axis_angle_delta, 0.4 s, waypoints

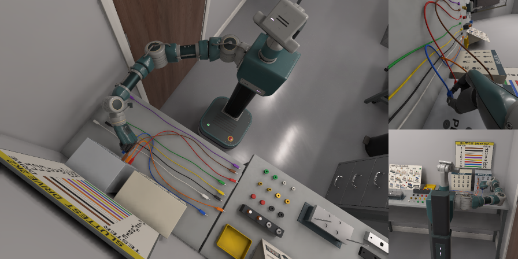R 694 -321 67, 68 2 -73, -2 100 1, 1, tips 16 36 124, 16 58 126, 7 45 63, -10 43 56, -22 42 51. Base. Camera 704 -1 1003, -28 -11 -95, -55 84 6

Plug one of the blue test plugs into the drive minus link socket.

position: 1.2 0.1 0.1; rotation: -0.37 0.03 0.93 1.2; gripper: 0.0; thumb: 0.2 1.2 -0.4; index: 0.2 -1.2 -0.4; middle: 0.0 0.0 0.0; ring: -0.1 0.0 0.1; little: 0.0 0.0 0.0
base: 0.0 0.0 0.0
